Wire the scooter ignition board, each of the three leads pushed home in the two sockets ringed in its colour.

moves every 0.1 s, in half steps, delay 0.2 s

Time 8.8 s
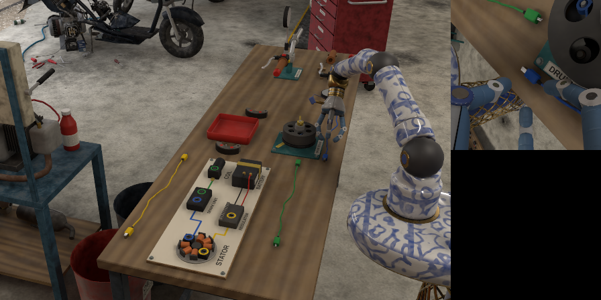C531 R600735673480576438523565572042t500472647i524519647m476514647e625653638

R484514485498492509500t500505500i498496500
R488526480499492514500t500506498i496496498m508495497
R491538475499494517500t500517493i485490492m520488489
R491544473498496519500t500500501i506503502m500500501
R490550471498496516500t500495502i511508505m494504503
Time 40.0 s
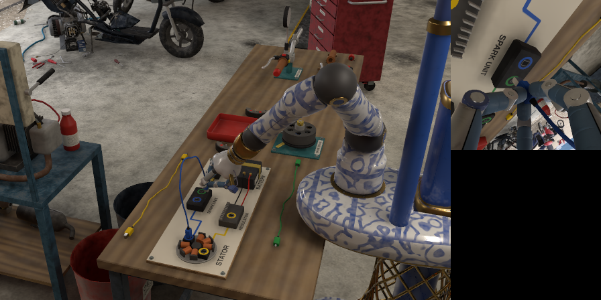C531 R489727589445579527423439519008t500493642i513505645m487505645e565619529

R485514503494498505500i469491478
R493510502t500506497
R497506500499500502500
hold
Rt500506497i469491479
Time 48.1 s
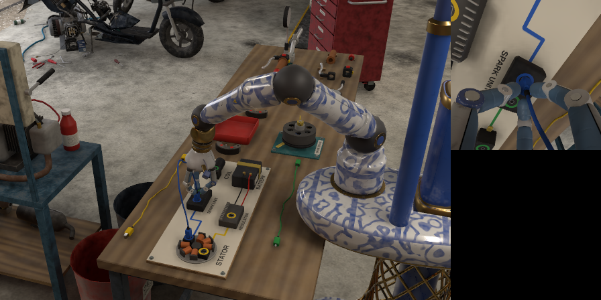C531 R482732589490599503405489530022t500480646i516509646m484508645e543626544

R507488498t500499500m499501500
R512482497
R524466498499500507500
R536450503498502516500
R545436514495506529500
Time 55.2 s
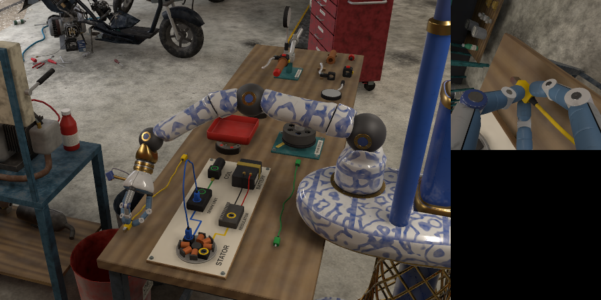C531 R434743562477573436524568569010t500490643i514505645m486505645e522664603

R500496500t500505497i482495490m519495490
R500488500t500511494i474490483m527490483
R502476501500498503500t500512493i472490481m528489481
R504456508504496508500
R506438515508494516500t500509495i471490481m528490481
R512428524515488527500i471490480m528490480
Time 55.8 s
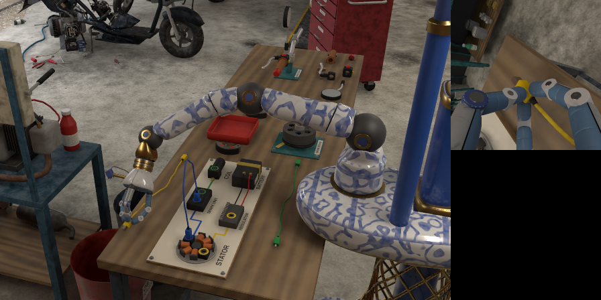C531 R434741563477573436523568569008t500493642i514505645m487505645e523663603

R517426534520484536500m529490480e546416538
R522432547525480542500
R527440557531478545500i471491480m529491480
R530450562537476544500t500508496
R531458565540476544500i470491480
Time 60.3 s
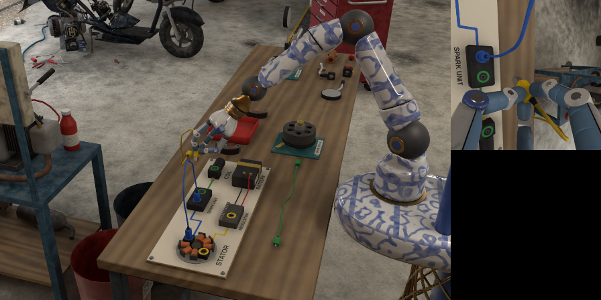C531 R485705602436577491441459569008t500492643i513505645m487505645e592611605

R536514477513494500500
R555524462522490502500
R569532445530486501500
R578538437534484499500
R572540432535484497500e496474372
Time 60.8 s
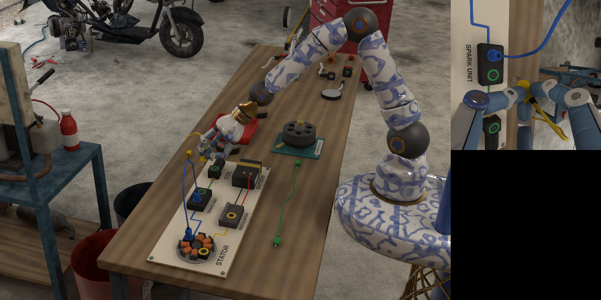C531 R492708597436577495438453563008t500492643i513505645m487505645e594607599

R557540431534486496500e490488380
R546542429535488494500e484500391
R532550434532488495500t500499500e472514399
R523558439529488492500e462526406
R512554456521492493500
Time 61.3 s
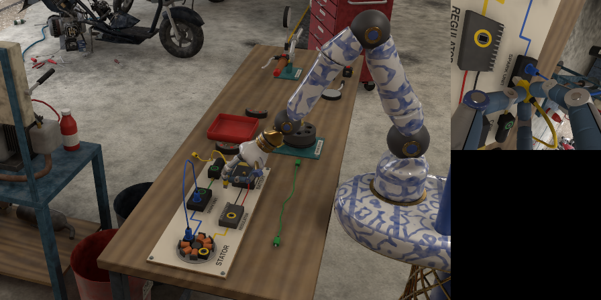C531 R508718580437577510430439538008t500492643i513506645m487505645e592602570

R504546472514494496500
R501532488
R501520496
hold
hold
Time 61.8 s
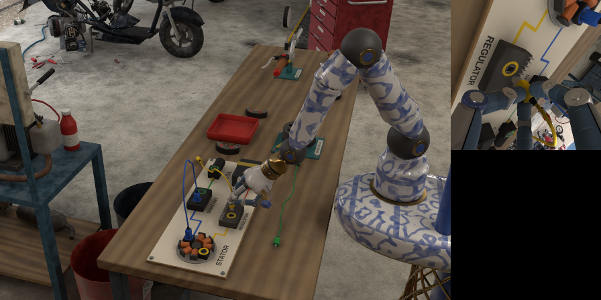C531 R511730571440578518426437522009t500492643i513505645m487505645e584608555

Rm532494477
hold
hold
R498502499
R498506499500502500500
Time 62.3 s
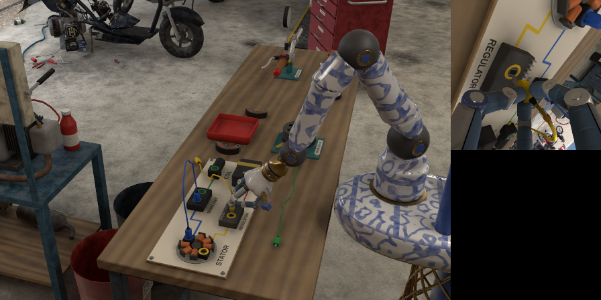C531 R511732570440578518425437522008t500492643i513505645m487505645e583608555

R498508496
R500506497498502499500
R500506500
R499508502
R500510500
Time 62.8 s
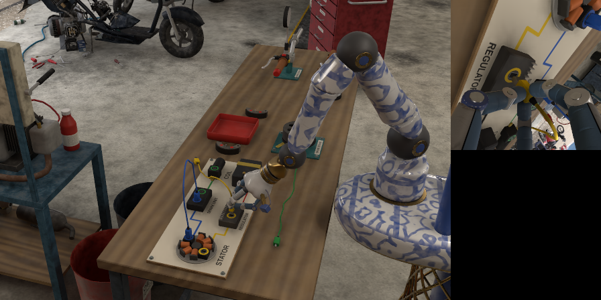C531 R511733570440578518426437523008t500492643i513505645m487505645e581609554

R500508500
R500508500
R500508500
R500510500
R500512500
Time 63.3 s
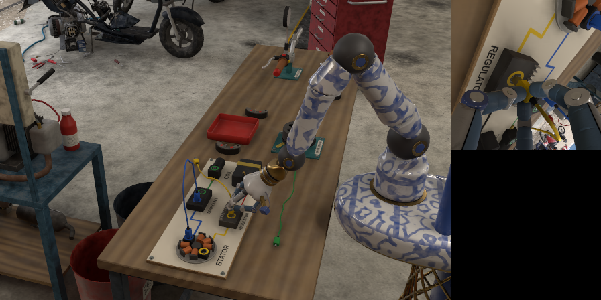C531 R510735570440578518426438523009t500492643i513505645m487505644e580611554

R500510500
R500506500m532493478
hold
hold
R500500500i481493489m519493489
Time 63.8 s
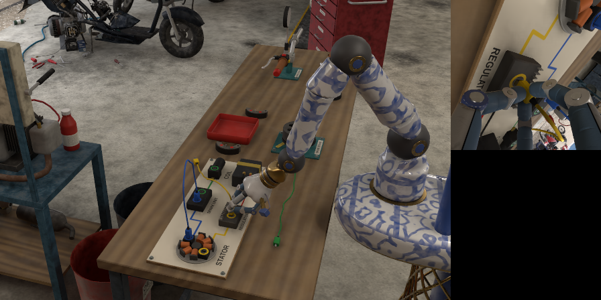C531 R510736570440578518426437524009t500491643i513506644m487505644e578612554

R500496500i496499499m504499499
R499494502498500493500i500501500m500501500
R496492502495500483500t500499500i501502500m499502500
R493488502492500471500t500498499i501502499m499502499
R492484501488500460500
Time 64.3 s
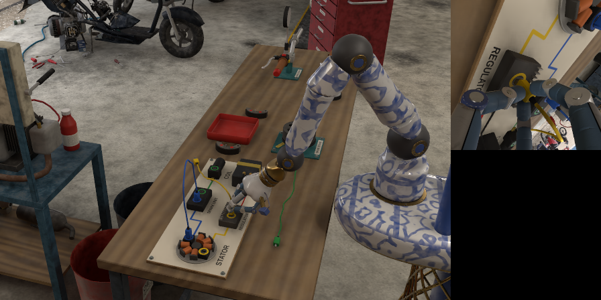C531 R510736570443580518424440524012t500491643i516506645m485505645e579611554

R490484500484500452500t500498500
R490484500484500449500t500497501m500501500
R492488501487500455500t500494502i501501501m499502501
R496492502490500461500t500494503i501502502m498502502
R499498502493500477500t500495503i501502502m498502502
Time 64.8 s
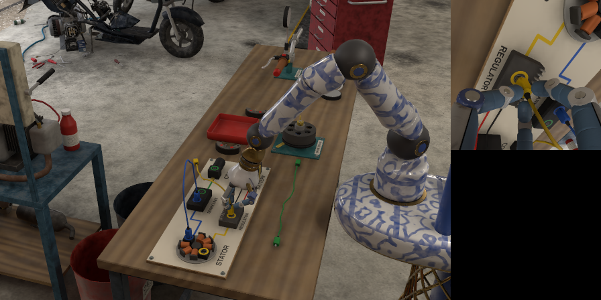C531 R509732570476597507408475529016t500487643i516507644m485507644e579612549

R499500502497500490500t500496502i501502501
hold
Rm499501500
Rt500503500i498499500m502499500
Rt500505500i496498500m504498500
R502500501t500505500
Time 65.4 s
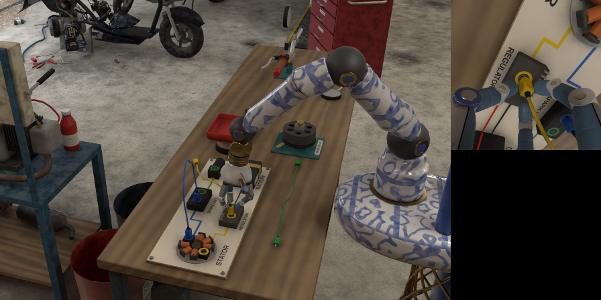C531 R509732570490599503405489530024t500480646i518510646m483509647e574616548

Rt500505500i496498500m505498500
Rt500505500i496498500m505498500
Rt500505500i496498500m505498500
Rt500505500i496498500m505497500
Rt500505500i496498500m505497500
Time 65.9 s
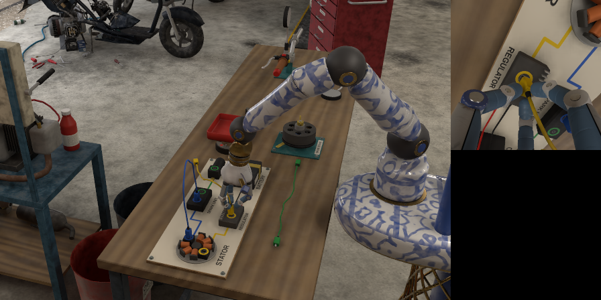C531 R509732570490599503405489530012t500487647i513507647m488507647e574616549

Rt500505500i496497500m505497499
Rt500505500i500500499m502499499
Rt500505500i500501499
Rt500502499i495498498m505497498
Rt500506495i487493494m512492493
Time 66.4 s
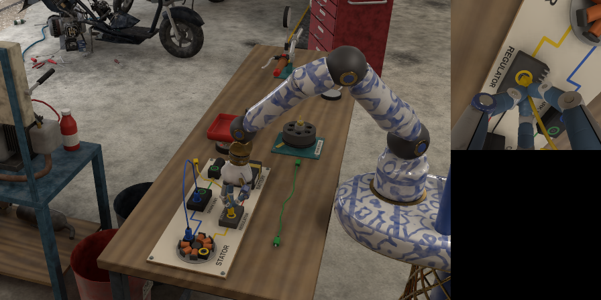C531 R509732571490599503405489530003t500494647i510505647m491505648e575616549

R500504500t500511492i481489489m519488488
Rt500514491i480489487m521488486
Rt500514492m520489487
hold
R501506498
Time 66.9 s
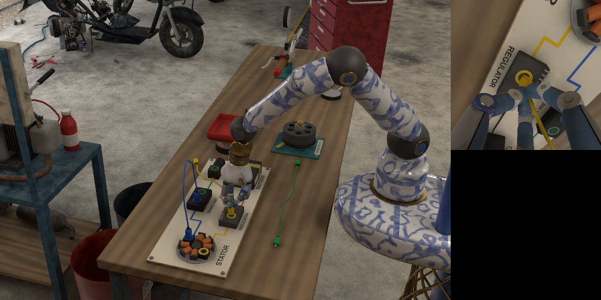C531 R509732571490599503405489530000t500496646i509503646m492503646e574616549

R501508498
R501512498
R501516498
R501518498
R500522497
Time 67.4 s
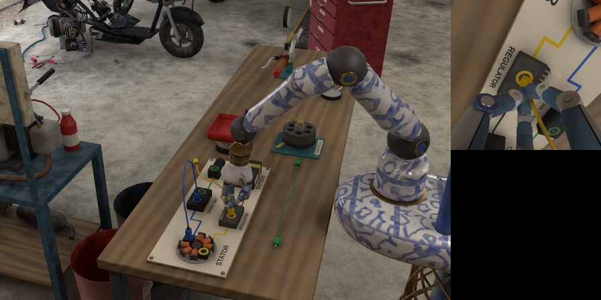C531 R509732571490599503405489530000t500497646i508502646m493502646e574616549

R500526497
R500522497
R500528497
R498530499
R498530499
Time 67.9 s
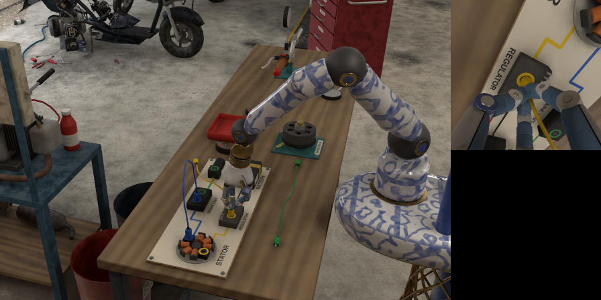C531 R509733570489599504405489530000t500496646i509501646m493501646e574617549

hold
hold
R500520497
R500512497
R498502499
R498494499
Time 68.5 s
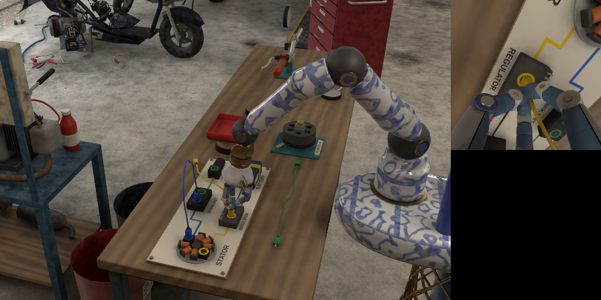C531 R510734570489599504405489530000t500496646i509501645m493501645e574617549

R498490499
R498490499
R498498499i482493489
R497506500
R497512500
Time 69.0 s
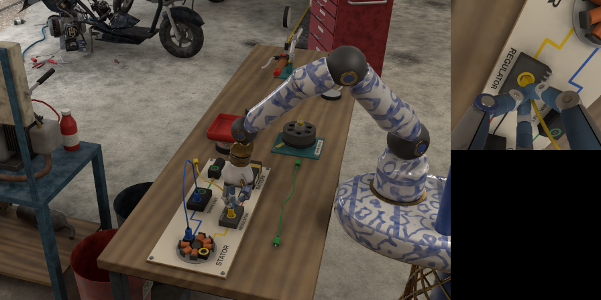C531 R510732570490599503405489530000t500497646i508501646m493501646e575616549

R498514499
R500512500t500510494i485495491m517494490
Rt500511493i484494490m517494489
Rt500512493i483493489m518493489
Rt500513492i482493488m519493488
Ri482493489m519493489
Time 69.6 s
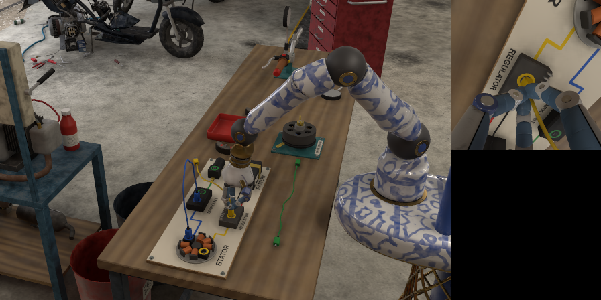C531 R510733570490599503405489530000t500496646i508502646m492501646e574617549

R497506500t500504496i490497493m511497493
R497502500t500488500i505506499m496506499
R499498502t500478501i515512501m485512501
R500494500t500478501i515512501m484513501
R500492500t500487501i512508502
R500492500t500495500m494504500
R500486503
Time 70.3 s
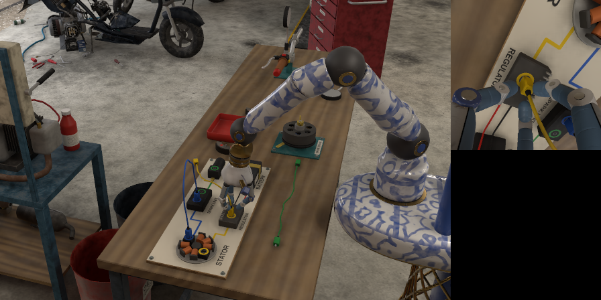C531 R509733570490599503405489530029t500476647i519511646m481510646e574616549

R499476504500498500500i501500500
R496460512502492501500
R490448525505482504500
R484446543511468506500
R479456560517454508500
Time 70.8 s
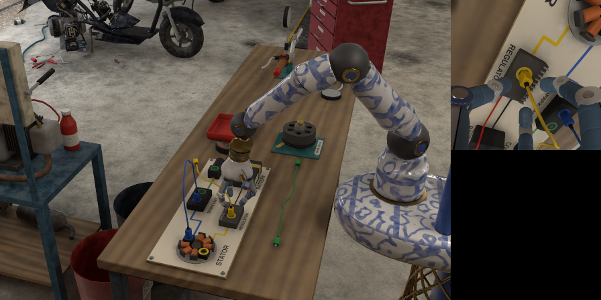C531 R509728571489599503405489528041t500472647i524514647m475514646e577614550

R472472572522444507500
R468488579528440507500
R467500584530438503500
R467506581533440500500
R467510581535442497500
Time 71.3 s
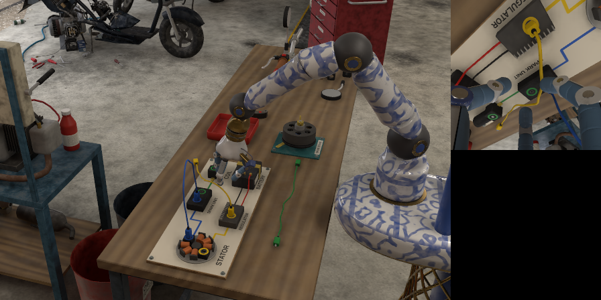C531 R503718587481597513403483485041t500472647i524514647m475514646e579611557

R468512579536442493500
R469512578538444487500
R469514578540446485500
R468514576540448481500
R469516578540450475500e458544502
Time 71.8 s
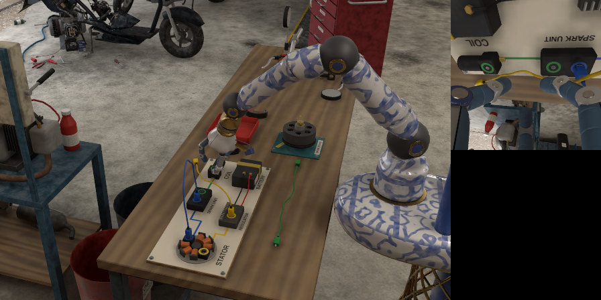C531 R495720609476592529425501434041t500472647i524514647m475514646e572616563

R468518576539452472500e456550504
R469520575538452468500e457554509
R470522573537454463500
R470526571535456462500
R472532565532462462500
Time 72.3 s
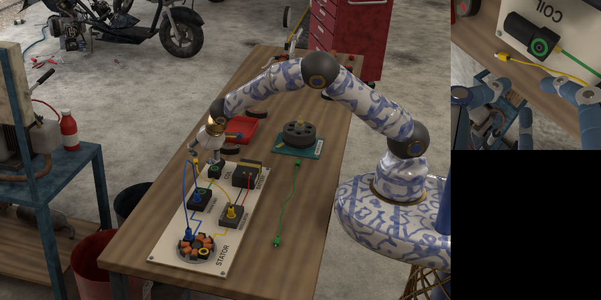C531 R487724629479585548466540415041t500472647i524514647m475514646e561627566

R477536558527468465500
R481536544520478475500
R487532533512486484500
R492522519506494492500
R496514512
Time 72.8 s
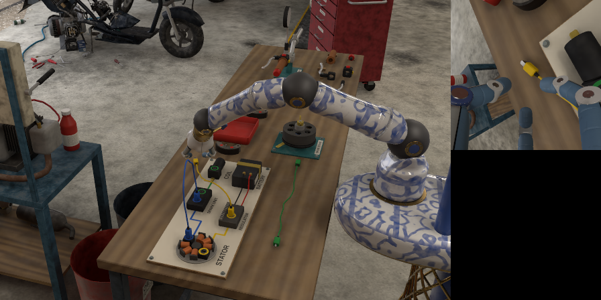C531 R481732646488577563509564424041t500472647i524514647m475514646e552644572

R498506503
hold
hold
hold
R499504504502500497500t500504500i496498500m504498500
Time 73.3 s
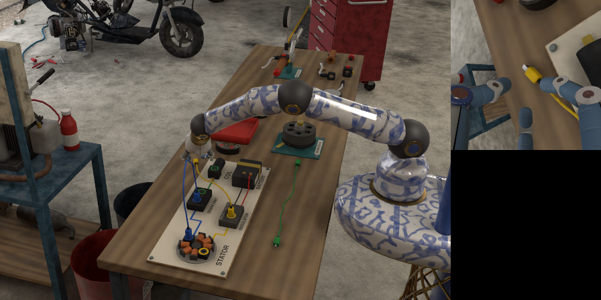C531 R480735649489576565513566426041t500472647i524514647m475514646e550648574

R498512509505502491500
R498520516506504487500t500501500i499500500m501500500
R497526520506504482500t500504499i494497498m505497499
R495532522506504482500t500501500i499499500m501499500
R495536522506504482500t500504499i494496498m505497498
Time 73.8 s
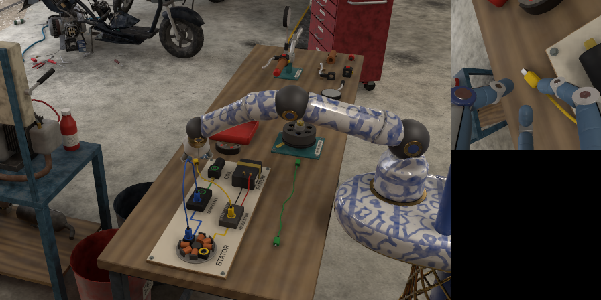C531 R479738651495574567517567427035t500475646i522513647m478513646e548653575

R498532519506502487500t500499501i502501501m499501501
R499526514503502490500m499501501
R499516507
R499510504
hold
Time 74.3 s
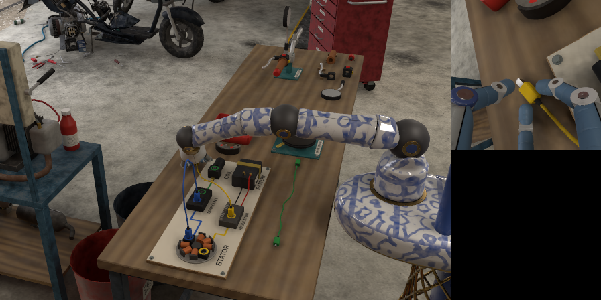C531 R479746655507571570524567429031t500476647i520512647m480512646e546671582

hold
hold
R500504500t500506500i495497500m504498501
R500506500
R500506500t500506499m504498500
R502506501t500506500i495497500m505498500
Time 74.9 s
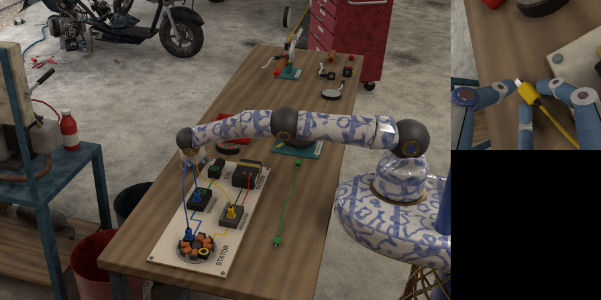C531 R479747656506571570523567429026t500479647i519511647m482510647e546673583

R502506501t500502499i497499499m502500499
R502506501t500504498i493496496m506498497
Rt500507496i488494493m511496494
Rt500509495i485493492m514495493
hold
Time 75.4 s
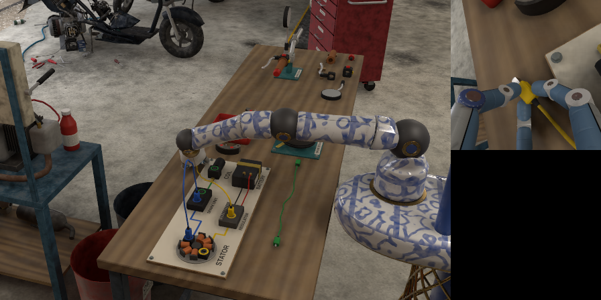C531 R479748656506571570523567429015t500486645i515507646m486505645e546674583

Rt500504498
Rm514496493
hold
R500494500
R500488500
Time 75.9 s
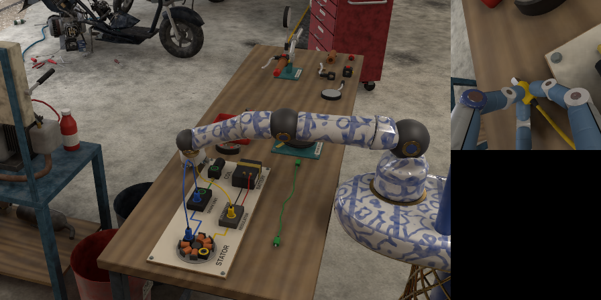C531 R479748656506571570524567429010t500490643i514505645m486504645e546674583

R500480500i486496493
R500474500t500502499
R500472500m515497493
R500474500
R500484500i485497493
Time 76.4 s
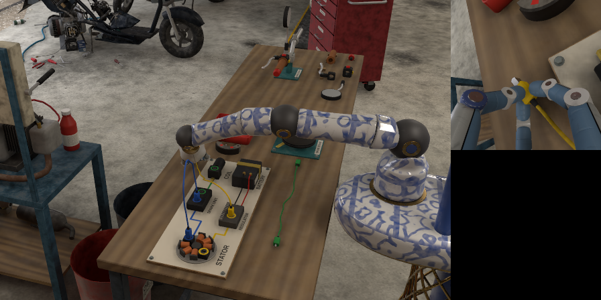C531 R479744656506571570524567429010t500490643i514505645m486504645e546671583

R500492500
hold
hold
R501490498499502504500t500504498i482495490m518495490
R502478494500504510500t500511494i474490483m526490483
R508462483499508517500t500512493i473490481m528490481
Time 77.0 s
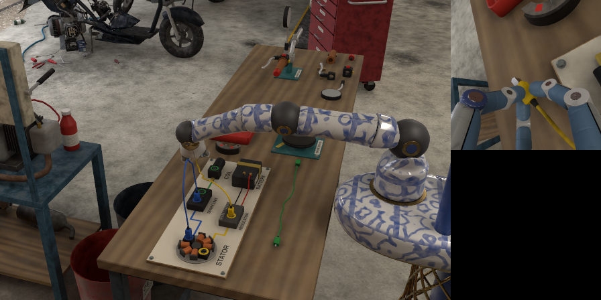C531 R479741656506571570524567429010t500491643i514505645m486504645e546669582

R516452470499512524500i473490482
R527442453497518536500t500509495
R538440436495522545500i473491482m529490480
R550446420492526549500i472491482
R560458410489528550500e556408399
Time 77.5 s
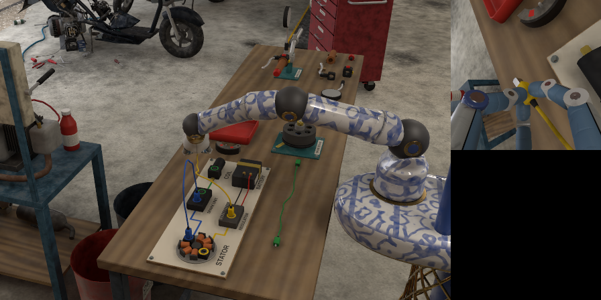C531 R482732650498572569504569428007t500493642i513504644m486504645e549651573

R567470402486528550500
R569480396483530550500t500508495i472492481
R572488396479530550500
R570492398479530547500
R570494395475530544500m530491479
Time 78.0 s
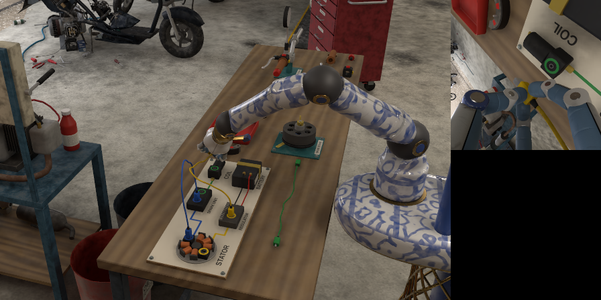C531 R496721626479574564457552426007t500493642i513505644m486504645e564628548

R567494392473530545500t500508496
R560494392469530542500i471492481
R551496390466530540500t500507496m530490479
R538498387466530537500m530490478
R522500385463532537500
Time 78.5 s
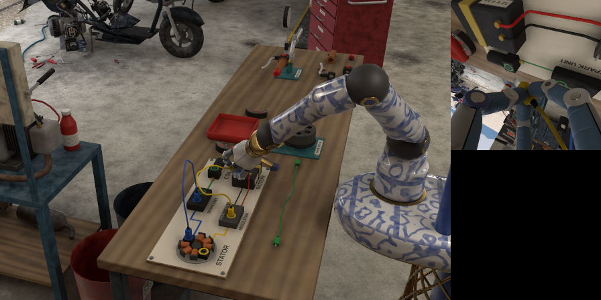C531 R512719598463575555425510435007t500493642i513505644m487504645e585619527

R502502384461532533500m531490478
R482506387460530532500
R461508391457530529500t500506497
R449510394456528527500
R438514401456528524500i470493480m531490477
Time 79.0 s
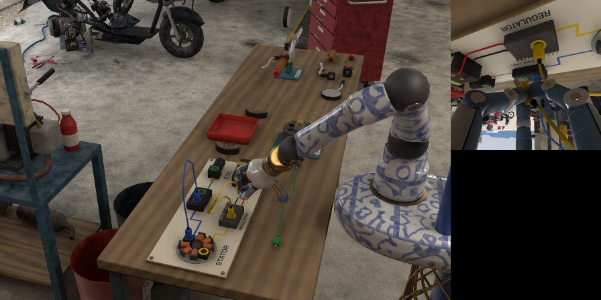C531 R515719568451576542414465462007t500493642i513505644m487504645e602618516

R433518404454528523500
R437522415457526519500m532490477
R443526424462522516500t500505497
R456528440470516509500m531491477
R467530454477512507500
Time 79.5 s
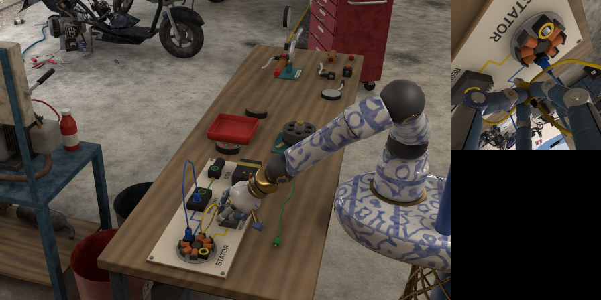C531 R499724542443578526420440503007t500493642i513505644m486504645e598623512

R481526470486508504500t500505498
R490520480493504502500
R496514489t500504498m532491477
R498508499497498500500
R500504500
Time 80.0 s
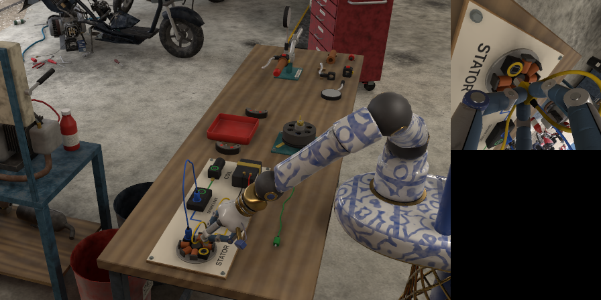C531 R492731531440578519425437522007t500493642i513505644m486504645e592629510

hold
hold
Ri470494480
hold
R497502500503496500500t500503499
R496506502503492500500
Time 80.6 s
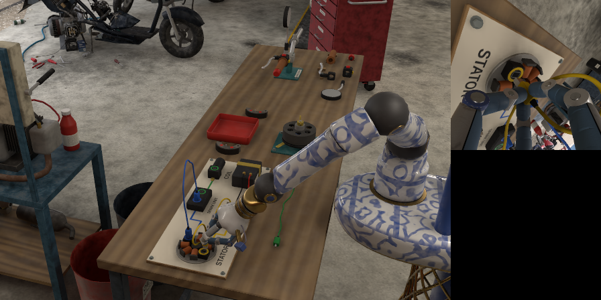C531 R492732530440578518425437523007t500493642i513505644m487504645e591629511

R493506502502490497500
R495506503502490497500
R497506500501492498500m532491476
R498508499
R499508502m532492476
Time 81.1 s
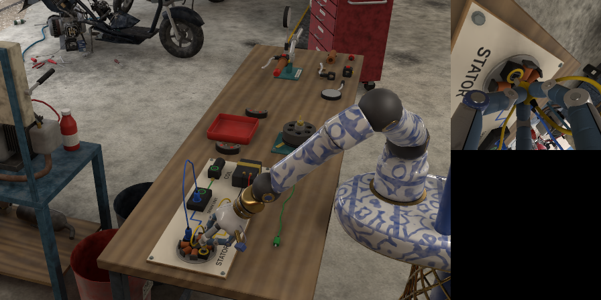C531 R490733531440579516423438516008t500493643i513505644m486504645e588628514

R499508502t499502499
R500508500
R500508500
R500510500i470495481m532492477
R500512500
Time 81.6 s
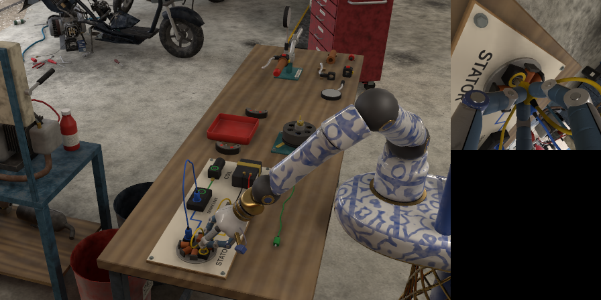C531 R490735531440579515423438515008t500493642i513505644m487504644e586628515

R500512500
Rt499501500
Rm532492477
hold
R500504500i477492486m524490484
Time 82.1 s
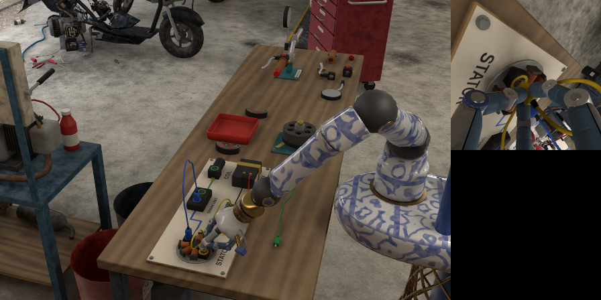C531 R490737531440578515423438515008t500493642i513505645m487504644e585629515

R500500500i491499497m510498496
R499494502t500499500i500501500m500501500
R497492500499500492500t500499500i501501500m499501500
R496488502497500485500t500498500
R493484502494500472500t500497500i501501499m499501499e479490527
R490482503491500460500e466494537
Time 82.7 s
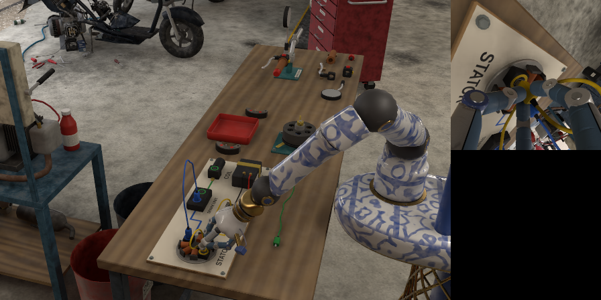C531 R490736531442580515422440515011t500492643i515506645m484505645e585629515

R489480501489498453500t500499500i501502500m499502500e453504544
R489482501488498450500t500497500i500501500m500501500e444516545
R490486503487498455500e442526541
R493490502490498461500t500495502i500501501m500502501
R497494500493500477500t500495503i501502502m499503502
